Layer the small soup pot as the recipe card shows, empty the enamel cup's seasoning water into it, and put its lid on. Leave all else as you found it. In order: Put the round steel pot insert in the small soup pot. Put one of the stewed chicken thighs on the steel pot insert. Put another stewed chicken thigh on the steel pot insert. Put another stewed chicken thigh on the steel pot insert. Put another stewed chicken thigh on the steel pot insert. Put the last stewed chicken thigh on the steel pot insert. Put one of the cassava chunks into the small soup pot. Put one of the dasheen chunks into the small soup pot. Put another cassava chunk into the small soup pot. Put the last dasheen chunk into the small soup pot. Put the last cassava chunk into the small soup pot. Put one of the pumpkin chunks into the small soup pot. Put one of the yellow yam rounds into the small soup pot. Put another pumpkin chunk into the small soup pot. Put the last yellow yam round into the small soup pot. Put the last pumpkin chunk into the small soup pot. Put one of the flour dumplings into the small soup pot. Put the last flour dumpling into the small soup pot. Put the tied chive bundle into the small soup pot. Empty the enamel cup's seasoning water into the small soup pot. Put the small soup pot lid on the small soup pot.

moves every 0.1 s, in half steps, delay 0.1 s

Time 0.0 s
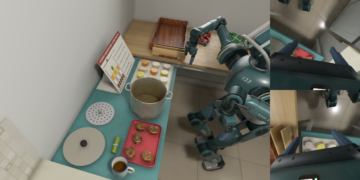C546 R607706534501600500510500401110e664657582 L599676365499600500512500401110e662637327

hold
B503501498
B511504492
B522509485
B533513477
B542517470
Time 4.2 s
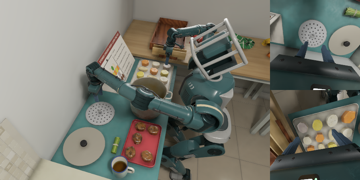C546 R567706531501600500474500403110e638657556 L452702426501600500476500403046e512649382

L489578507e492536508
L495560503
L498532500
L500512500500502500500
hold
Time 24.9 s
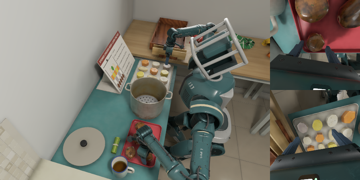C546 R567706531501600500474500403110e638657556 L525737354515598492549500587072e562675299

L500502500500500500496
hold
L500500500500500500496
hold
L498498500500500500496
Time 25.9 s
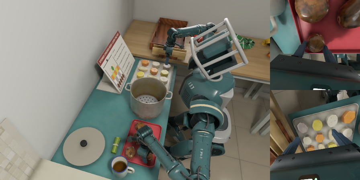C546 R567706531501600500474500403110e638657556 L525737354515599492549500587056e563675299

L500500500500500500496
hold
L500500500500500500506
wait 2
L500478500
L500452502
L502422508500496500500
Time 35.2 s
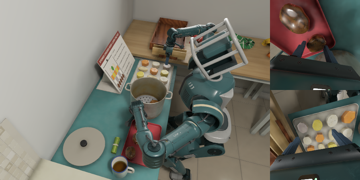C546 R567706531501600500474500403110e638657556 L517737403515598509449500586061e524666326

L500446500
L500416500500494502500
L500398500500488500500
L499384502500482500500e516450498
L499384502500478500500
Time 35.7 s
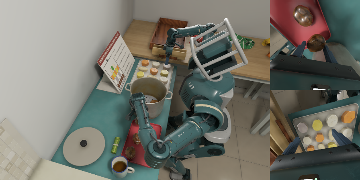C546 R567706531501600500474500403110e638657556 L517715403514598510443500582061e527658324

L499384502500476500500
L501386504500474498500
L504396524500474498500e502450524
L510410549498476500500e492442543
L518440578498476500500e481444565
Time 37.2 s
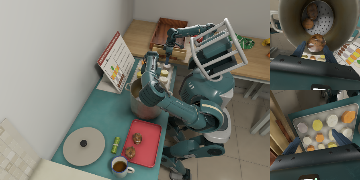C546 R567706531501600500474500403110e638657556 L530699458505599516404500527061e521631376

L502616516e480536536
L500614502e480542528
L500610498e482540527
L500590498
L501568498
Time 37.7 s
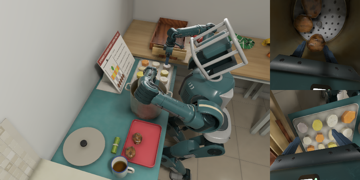C546 R567706531501600500474500403110e638657556 L531727460504599517403500524061e516641384

L500546498
L500532500500500500512
L500520500
L500510500
hold
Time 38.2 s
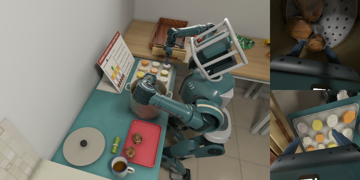C546 R567706531501600500474500403110e638657556 L531735460504598517403500524073e515645386

hold
L500500500
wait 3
L500476500
L500446500500500500506
L499414496e516456473
L498398490
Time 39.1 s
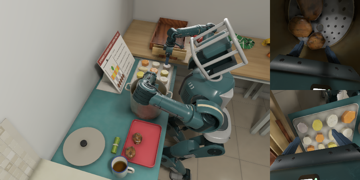C546 R567706531501600500474500403110e638657556 L531728460504598517403500524078e516641383

L492394477
L487400458500498500500
L482410436500494500500e520468417
L478426419500490498500e524474407
L473442408500488498500e526488397
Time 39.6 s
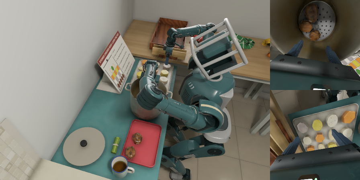C546 R567706531501600500475500403110e638657556 L528702449503598517402499521079e521632364

L471456400500486500500e526502392
L469470394498484500500e531512393
L468480390498484499500e535520394
L468490388498484499500e538532398
L466496389500484500500e541540401
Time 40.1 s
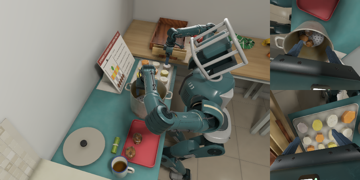C546 R567706531501600500474500403110e638657556 L520693425501598518400500509079e528634341

L465500387498484500500e544546406
L467506387498484499500e548550414
L466512389498484499500e550556421
L466518389498484500500e552562429
L466528391498484500500e550566438
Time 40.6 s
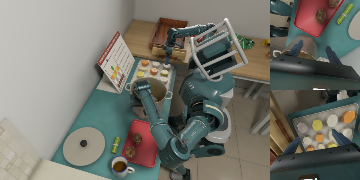C546 R567706531501600500475500403110e638657556 L511693393499598518400500494079e543650313

L467536393498484500500e550568446
L468552397498484500500e548570455
L472566406498484500500e548564463
L477584425498484499500
L482594445498484500500
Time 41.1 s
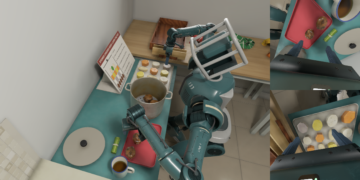C546 R567706531501600500474500403110e638657556 L504703369497598518402500481079e553664303

L490586468498490500500
L496568484498494500500
L499538496
hold
hold
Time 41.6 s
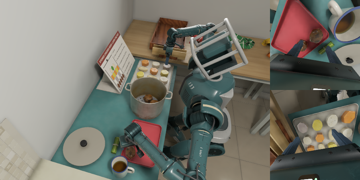C546 R567706531501600500474500403110e638657556 L501722361496599517404500473079e558671300

hold
L500518500500500500503
L500538500
L500552500
L500552500
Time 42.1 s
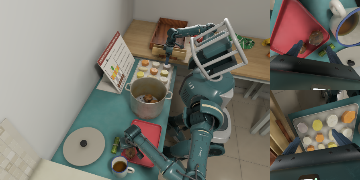C546 R567706531501600500474500403110e638657556 L501729361495599516404500473082e558672300

L500546500
L500534500500500500496
L500520500
L500510500500500502496
L500504500500500502496
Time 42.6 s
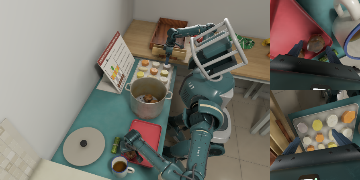C546 R567706531501600500474500403110e638657556 L501736361496599516404500473077e557673301

hold
L500500500500500500496
hold
L500500500500500500496
hold
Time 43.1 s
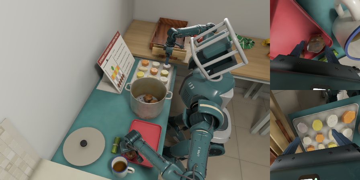C546 R567706531501600500474500403110e638657556 L501737361495598517404499473066e558673300

L500500500500500500496
hold
L500500500500500500496
hold
L500500500500500500496
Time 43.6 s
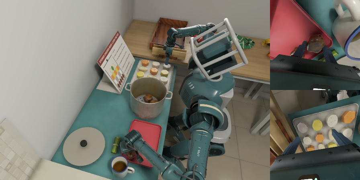C546 R567706531501600500474500403110e638657556 L501737361495598517404499473058e558673300

hold
hold
L500500500500500500496
hold
L500500500500500500506
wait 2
L500476502
L500450502
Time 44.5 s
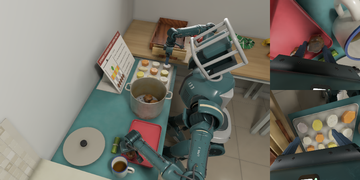C546 R567706531501600500474500403110e638657556 L501737361495598517404500473054e558673300

L500422506500498500500
L501406512500492498500
L501396522500486498500
L504396532500484500500
L505400546500482500500
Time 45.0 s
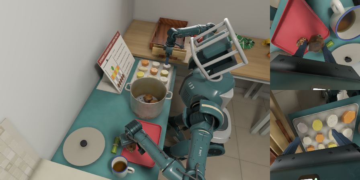C546 R567706531501600500474500403110e638657556 L501714365494599516406500466054e555668302

L506408556500480500500
L507422570500480500500
L510432582500480500500
L513444592500480500500
L512456598502480500500
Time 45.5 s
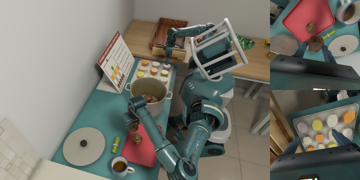C546 R567706531501600500474500403110e638657556 L504693382491599514413500450054e543653312

L513472602502480500500e453436566
L514482606502480500500e455436575
L514492606500480500500
L515496608500480502500
L515500608500480502500
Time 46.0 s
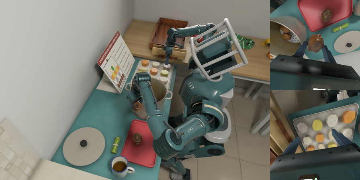C546 R567706531501600500474500403110e638657556 L507687407489599513423500436054e533640327

L514500606502480501500e471456598
L513506608502480500500e476460603
L512512604502480500500e481470606
L513532600500480500500e481484604
L510550590500480502500e484496599
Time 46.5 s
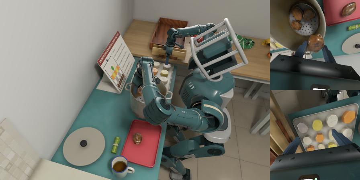C546 R567706531501600500474500403110e638657556 L512689438487599510437500422054e524629360

L508572574502482501500e482510585
L505588554502486501500e482522568
L504600532500492500500e480530550
L500606515500496500500e478536536
L499608504e476540529
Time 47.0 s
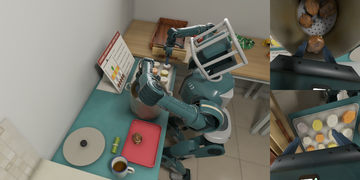C546 R567706531501600500474500403110e638657556 L514708453485599509447500415054e520633375

L500600500e479540524
L501580498
L500558498
L498538500
L500528500500500500512
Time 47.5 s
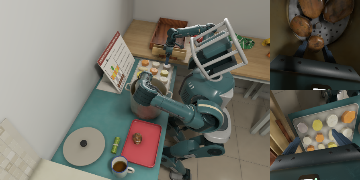C546 R567706531501600500474500403110e638657556 L514732453486599509448500415054e515643382

L500518500
L500510500
hold
hold
hold
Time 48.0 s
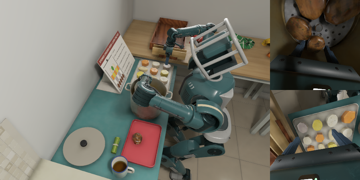C546 R567706531501600500474500403110e638657556 L514735454486599509448500415066e514645383

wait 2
L500476498
L500450500500500500520
L500422500e517460479
L500404500e522452474
L499394496e523454469
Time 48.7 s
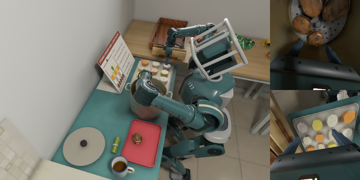C546 R567706531501600500475500403110e638657556 L514720453485599509448500415086e517637379

L499394490500500500500e522458464
L499396471e523462451
L498404453e524468438
L497422433e524478422
L495442415500498500500e523488410
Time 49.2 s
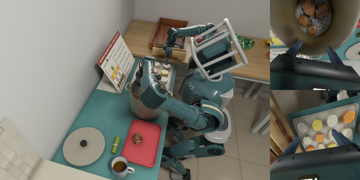C546 R567706531501600500475500403110e638657556 L514695444485598509448500415086e524628364

L494464401e524500399
L494482394e526514397
L495494392500498498500e529526394
L495500390e533534395
L493510390e537542400
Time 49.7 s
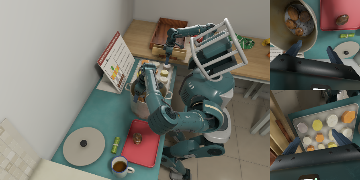C546 R567706531501600500474500403110e638657556 L512689417485598510449501414086e531633337

L493518390498498500500e542552403
L494532394e543560411
L496546402
L497564414
L496580427498498499500
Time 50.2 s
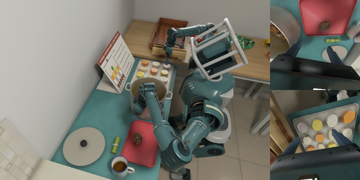C546 R567706531501600500474500403110e638657556 L511699390485598509450500414086e542649313

L497592449
L499598465500498500500
L499584482
L500562492
L500534498
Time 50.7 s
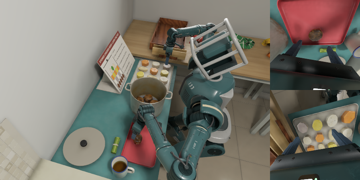C546 R567706531501600500474500403110e638657556 L510721382485598509451500413086e546662307

hold
hold
hold
hold
L500518502
L499538502
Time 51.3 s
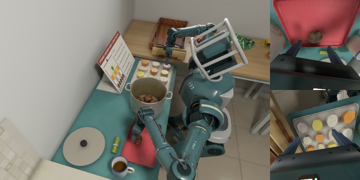C546 R567706531501600500474500403110e638657556 L510724382485598509451500413086e546663307

L499550502
L499552502
L499546502
L499534502500500500496
L499520502e493512504
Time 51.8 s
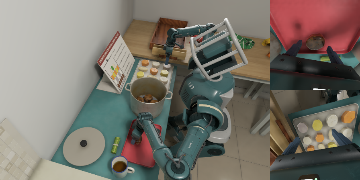C546 R567706531501600500474500403110e638657556 L509736382485598509451500413085e543665309

L500510500500500500496e498512500
L500504498500500500496e500508500
hold
L500500500500500500496
L500500500
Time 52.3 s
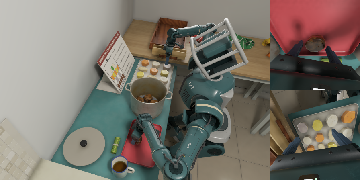C546 R567706531501600500474500403110e638657556 L509737382485598509451500413074e543667308

L500500500500500500496
hold
L500500500500500500496
hold
L500500500500500500496
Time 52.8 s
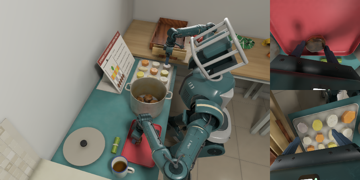C546 R567706531501600500474500403110e638657556 L509737382485598509451500413066e543667308

hold
L500500500500500500496
hold
L500500500500500500496
hold
L500500500500500500506
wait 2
L500476502
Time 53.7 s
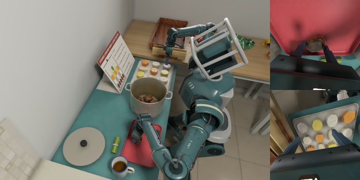C546 R567706531501600500474500403110e638657556 L509737382485598509451500413062e543667308

L500448502500498500500
L500420502500494500500
L500404502500488500500
L500394506500476500500
L499390511498468500500e489454515
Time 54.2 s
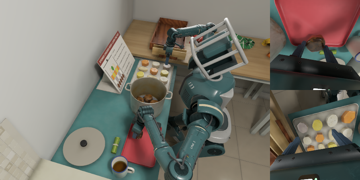C546 R567706531501600500474500403110e638657556 L510717383484598508459500409062e544662308

L500390516498464500500e484442527
L502392524500464500500e482438534
L502396532500464500500e477436541
L503400545500464500500e474428552
L505412561500464500500e472422569
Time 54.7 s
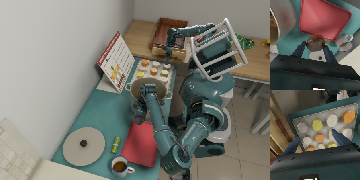C546 R567706531501600500474500403110e638657556 L510691389483598502488500401062e541650315

L506428575500464500500e472424577
L508452591500464500500e471428590
L509472603500466500500e472436600
L510490607500466502500e474446608
L510498607500464502500e480454608
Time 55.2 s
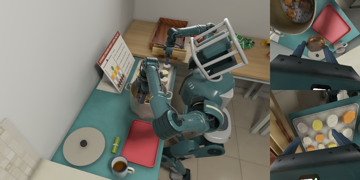C546 R567706531501600500474500403110e638657556 L513677414483598495523499403062e532628342

L510514605502464501500e482466610
L510532597502464500500e485480603
L506564566502466500500e482498577
L503592538500466500500e479512555
L501608512500468502500e475524533
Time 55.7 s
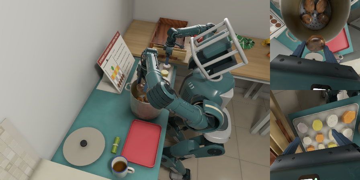C546 R567706531501600500474500403110e638657556 L515686435485598491550499413062e528623364

L500612502502470501500e475528525
L501610498502480500500e475532523
L500610498e473536525
L500608498
L501602498
